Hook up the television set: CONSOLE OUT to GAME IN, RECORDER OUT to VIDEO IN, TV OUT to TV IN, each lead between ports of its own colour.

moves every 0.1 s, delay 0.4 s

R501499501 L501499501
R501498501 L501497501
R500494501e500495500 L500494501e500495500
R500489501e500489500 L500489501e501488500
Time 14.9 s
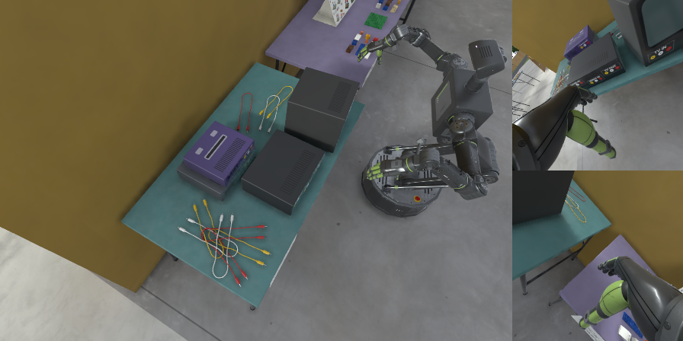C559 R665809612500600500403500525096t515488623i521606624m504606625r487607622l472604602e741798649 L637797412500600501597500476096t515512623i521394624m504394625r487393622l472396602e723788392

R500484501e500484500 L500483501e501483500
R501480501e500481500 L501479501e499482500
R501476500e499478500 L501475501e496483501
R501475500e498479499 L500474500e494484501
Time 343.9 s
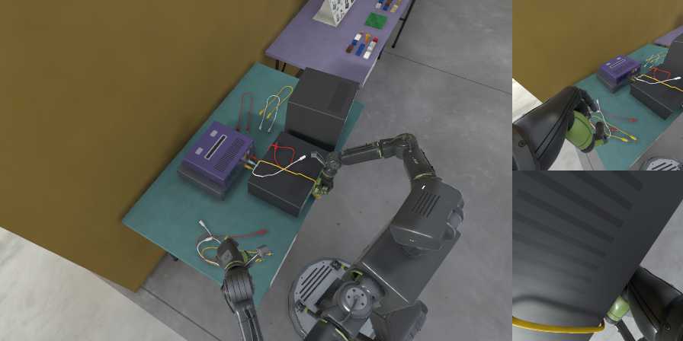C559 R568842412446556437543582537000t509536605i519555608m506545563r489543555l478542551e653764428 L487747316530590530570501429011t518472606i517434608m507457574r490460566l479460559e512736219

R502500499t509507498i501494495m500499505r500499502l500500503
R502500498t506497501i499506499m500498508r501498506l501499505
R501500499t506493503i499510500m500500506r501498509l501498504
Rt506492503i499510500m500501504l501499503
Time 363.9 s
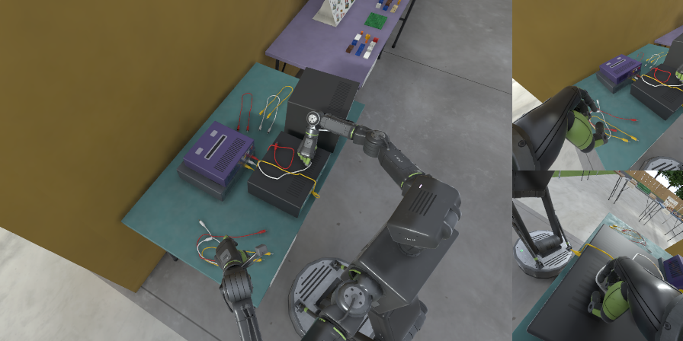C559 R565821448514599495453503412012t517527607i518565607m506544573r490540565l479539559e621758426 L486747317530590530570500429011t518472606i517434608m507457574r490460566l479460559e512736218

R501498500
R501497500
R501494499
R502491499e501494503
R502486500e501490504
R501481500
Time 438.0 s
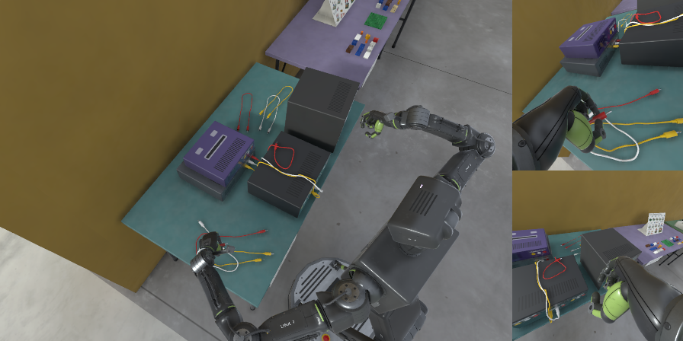C559 R607747434459590489475500597011t517529606i517566608m506544574r490540566l479539559e702736407 L461816340527596505527498404001t518466606i519445609m507455563r490457556l478458551e492754252

L487456503504494499500
L488455503503493499500
L491455503503493500500
L492456503503492500500e499484500
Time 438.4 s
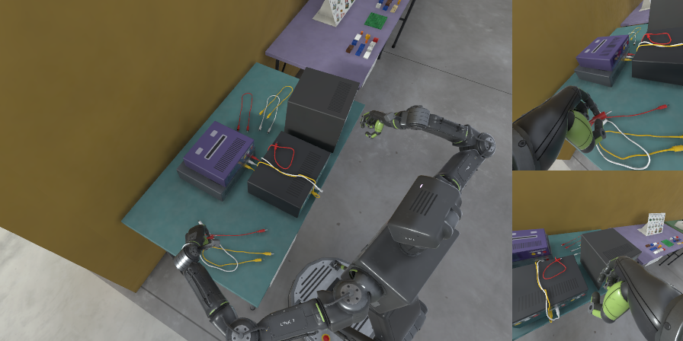C559 R607747434459590490475500597011t517529606i517566608m506544574r490540566l479539559e703736407 L452798342531594512533502406001t518466606i519445609m507455563r490457556l478458551e491749255

L494462502503493500500
L496470501502495500500
L498483500501497500500
hold
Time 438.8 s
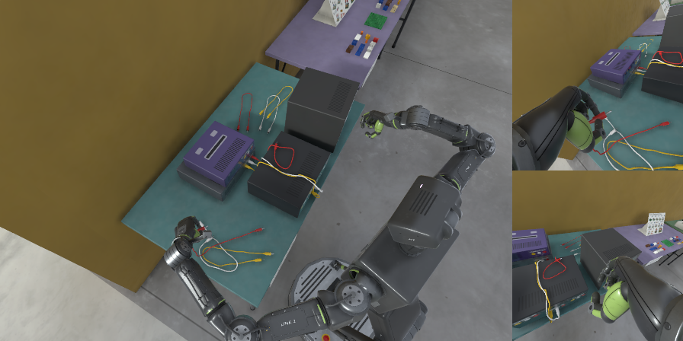C559 R607747434459590489475500597011t517529606i517566608m506544574r490540566l479539559e703736407 L446779345530593520542506410001t518466606i519445609m507455563r490457556l478458551e490744256

hold
hold
hold
hold
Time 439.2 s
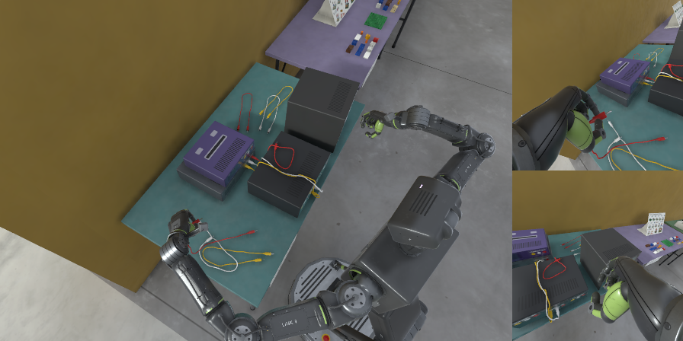C559 R607747434459590490475500597011t517529606i517566608m506544574r490540566l479539559e702737407 L444766346528592526550509414001t518466606i519445609m507455563r490457556l478458551e490739256

L502499500
hold
hold
hold
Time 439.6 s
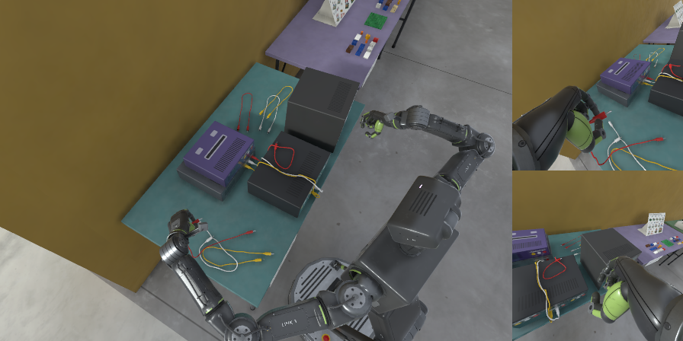C559 R607747434459590489475500597011t517529606i517566608m506544574r490540566l479539559e702737407 L444766346528592526550509414001t518466606i519445609m507455563r490457556l478458551e490739256

L501499499
hold
hold
hold
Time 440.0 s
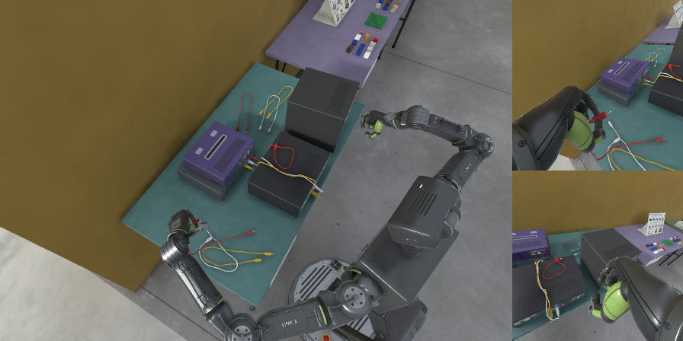C559 R607747434459590489475500597011t517529606i517566608m506544574r490540566l479539559e702737407 L444766346528592526550509414001t518466606i519445609m507455563r490457556l478458551e490739256

hold
hold
hold
hold
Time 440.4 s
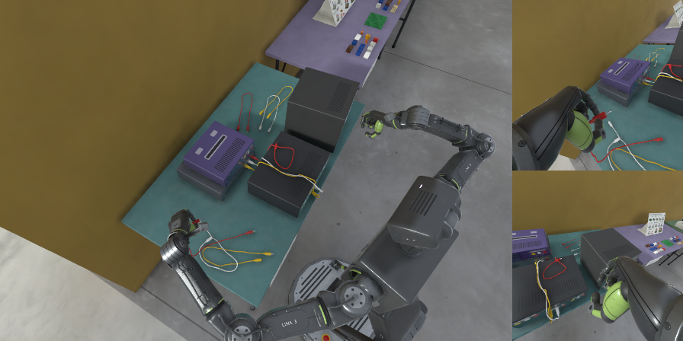C559 R607747434459590489475500597011t517529606i517566608m506544574r490540566l479539559e702737407 L444766346528592526550509414001t518466606i519445609m507455563r490457556l478458551e490739256

hold
B500497502
B499490506
B498482512
B497474517
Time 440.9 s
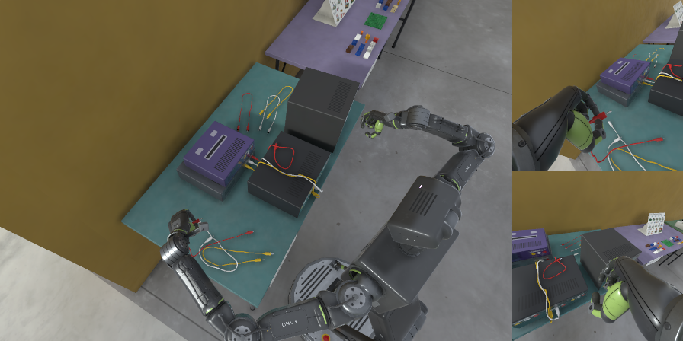C559 R607747434459590489475500597011t517529606i517566608m506544574r490540566l479539559e702737407 L444766346528592526550509414001t518466606i519445609m507455563r490457556l478458551e490739256

B497467521
B496460525
B496454530
B496448534
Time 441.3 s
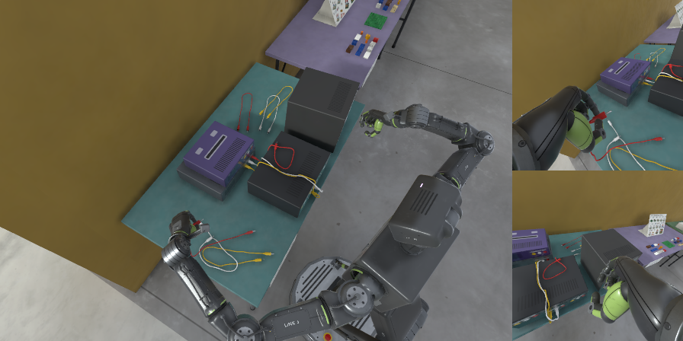C559 R606747436459591489473500596011t517529606i517566608m506544574r490540566l479539559e704737411 L445767344528592526551509415001t518466606i519445609m507455563r490457556l478458551e494739256

B496444537
B495440538
B495437540
B495436541
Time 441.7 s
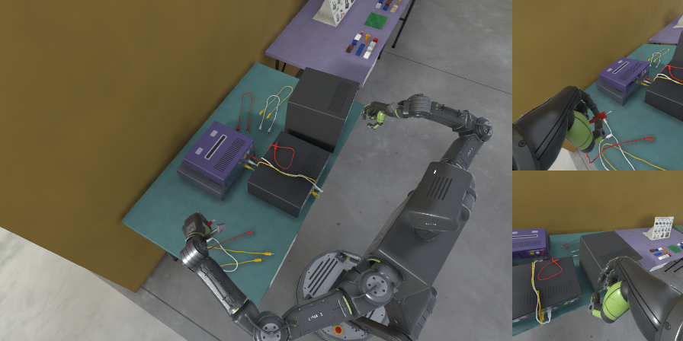C559 R611747447460590486466500594011t517529606i517566608m506544574r490540566l479539559e709737429 L457766343526592528558509419001t518466606i519445609m507455563r490457556l478458551e511739258

B495435543
B495435542
B496437541
B496440539
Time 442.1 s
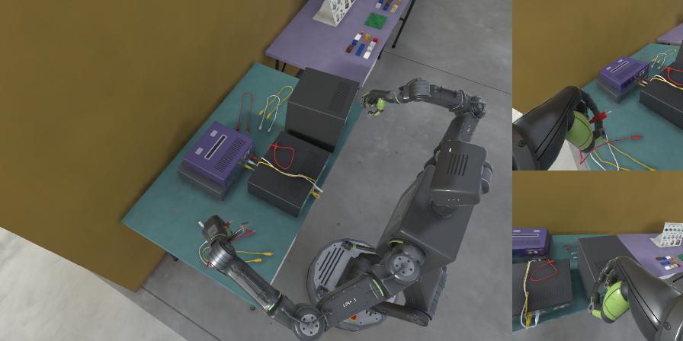C559 R615747465462590480454500589011t517529606i517566608m506544574r490540566l479539559e714737464 L476766342522592531568509427001t518466606i519445609m507455563r490457556l478458551e544739266

B496444537
B495448534
B496453530
B496458527
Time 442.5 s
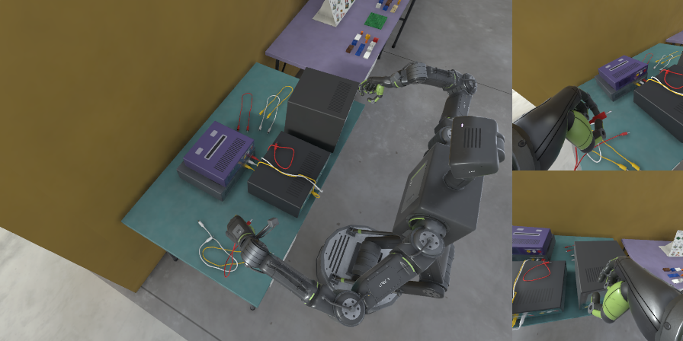C559 R616747483465590476443500582011t517529606i517566608m506544574r490540566l479539559e714737495 L494766343517592534577509436001t518466606i519445609m507455563r490457556l478458551e571739276

B497465523
B497472518
B498480513
L500500497 B499488508
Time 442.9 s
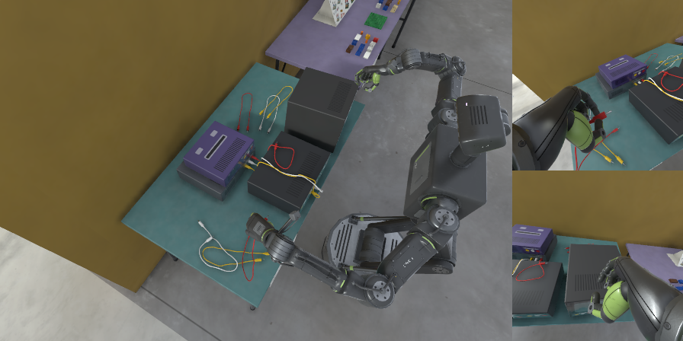C559 R615747497467590472435500576011t517529606i517566608m506544574r490540566l479539559e712737517 L508766346514592535583509445001t518466606i519445609m507455563r490457556l478458551e590739286

hold
hold
hold
hold
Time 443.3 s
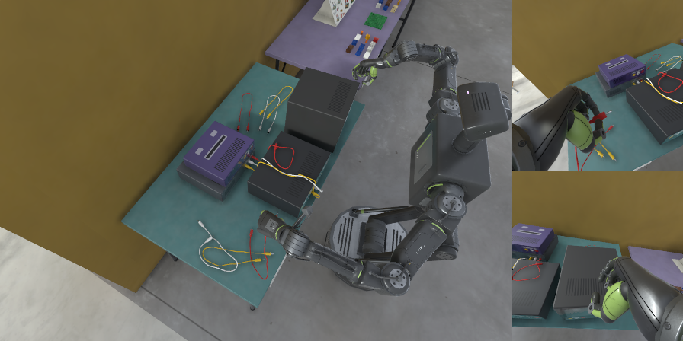C559 R614748504469590470431500573011t517529606i517566608m506544574r490540566l479539559e710737527 L515766348512593536585509449001t518466606i519445609m507455563r490457556l478458551e598740291

hold
hold
hold
hold
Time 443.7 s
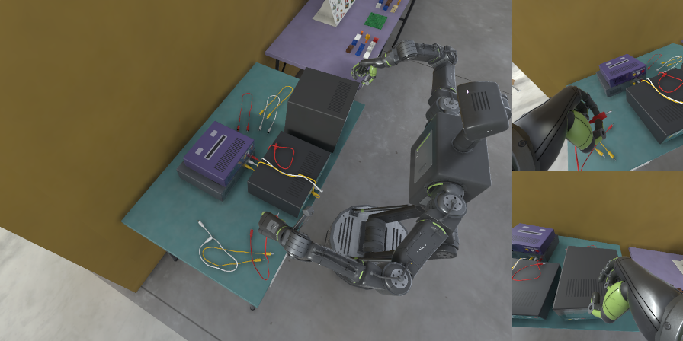C559 R613747504469590471431500572011t517529606i517566608m506544574r490540566l479539559e710737527 L514766347512592536586509449001t518466606i519445609m507455563r490457556l478458551e598740291

hold
hold
hold
hold
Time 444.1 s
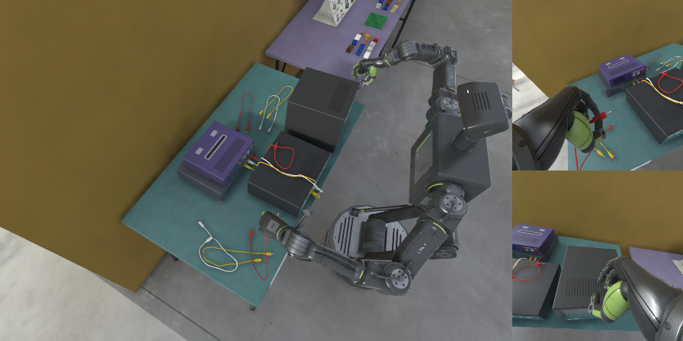C559 R614747504469590471431500572011t517529606i517566608m506544574r490540566l479539559e710737527 L515766347512592536586509449001t518466606i519445609m507455563r490457556l478458551e598739291

hold
L503500500499497499500
L506503501498493497500
L509505503497490496500
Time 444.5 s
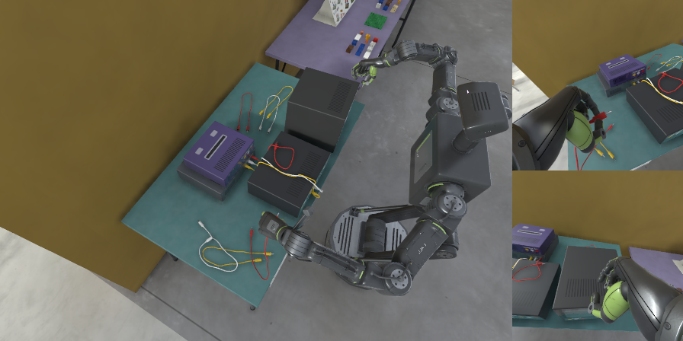C559 R614747504469590471431500572011t517529606i517566608m506544574r490540566l479539559e710737527 L515766347512592536586509449001t518466606i519445609m507455563r490457556l478458551e598739291

L511507505497489495500
L512508507497489494500
L513509507497488494500
L514510508497489494500
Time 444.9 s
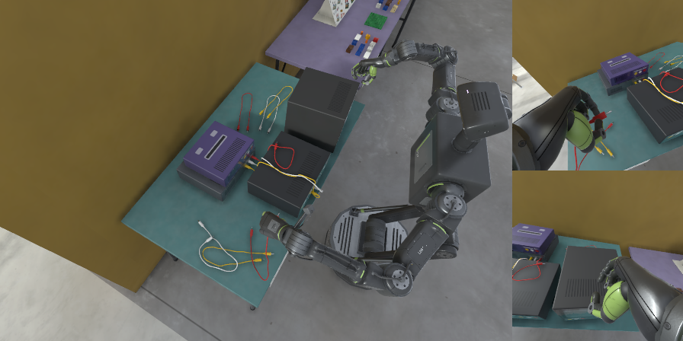C559 R614747504469590471431500572011t517529606i517566608m506544574r490540566l479539559e710737527 L516768348513593535589505455001t518466606i519445609m507455563r490457556l478458551e600739289

L515511509498489494500
L517512510498489494500
L518514511498489494500
L519515512498489493500
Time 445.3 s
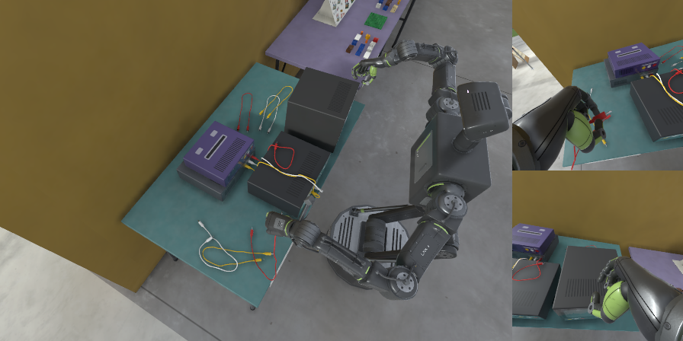C559 R614747504469590471431500572011t517529606i517566608m506544574r490540566l479539559e710737527 L521771350514593533595496469001t518466606i519445609m507455563r490457556l478458551e602739288

L519516512499489493500
L520516513499489493500
L521516513499489493500
L522517515499489493500
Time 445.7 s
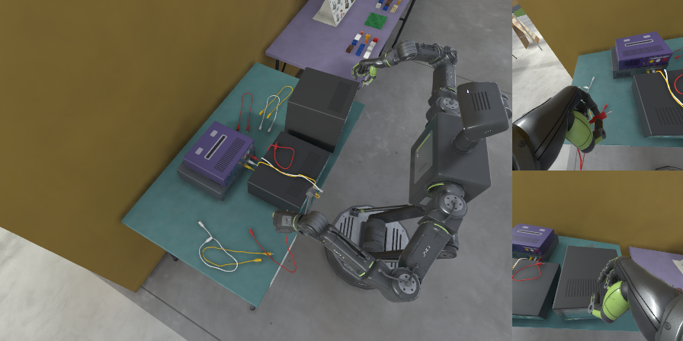C559 R614747504469590471431500572011t517529606i517566608m506544574r490540566l479539559e710737527 L527777354517593533598487486001t518466606i519445609m507455563r490457556l478458551e603739287

L523518515500488493500
L523518515500488493500e496500503
L524519515501488493500
L524519516501488493500
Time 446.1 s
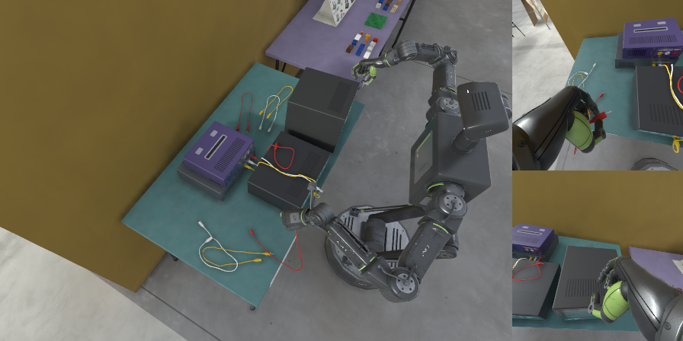C559 R614747504469590471431500572011t517529606i517566608m506544574r490540566l479539559e710737527 L536784360521592534597477503001t518466606i519445609m507455563r490457556l478458551e603740287

L525521516501488493500
L525520516502488493500
L526521516502488492500
L526520517502487492500
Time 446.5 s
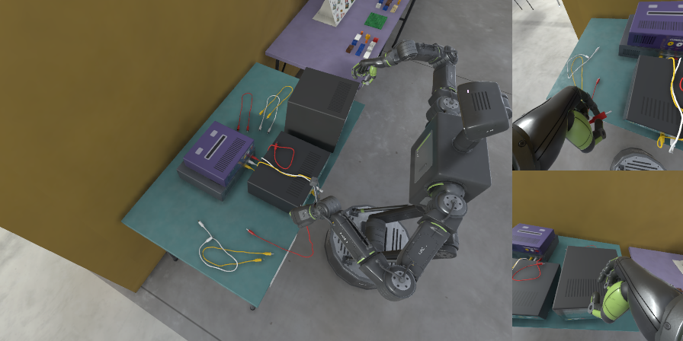C559 R614747504469590471431500572011t517529606i517566608m506544574r490540566l479539559e710736527 L548794368524589539591466523001t518466606i519445609m507455563r490457556l478458551e601741289

L526521517503487493500
L525521516504487493500
L525521516504487493500
L526521516504486493500
